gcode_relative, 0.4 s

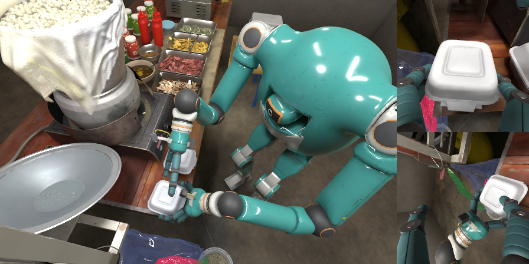R 559 -25 185, 58 53 -62, -23 -62 -75, 126, tips 0 -75 145, 12 75 146, -12 88 140. L 571 -22 28, 50 -61 -61, -77 -63 0, 105, tips 0 62 145, 12 -62 147, -12 -58 146. Camera 631 192 736, -35 -47 -81, -83 56 4

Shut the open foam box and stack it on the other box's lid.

T1 G91 G1 X-36.2 Y-66.8 Z54.0 A-2.9 B-1.4 C1.5 S126.1
T1 M100 (middle) 0.0 -3.7 1.7
T2 G91 G1 X-4.8 Y-3.7 Z41.4 A0.0 B0.0 C0.0 S90.0
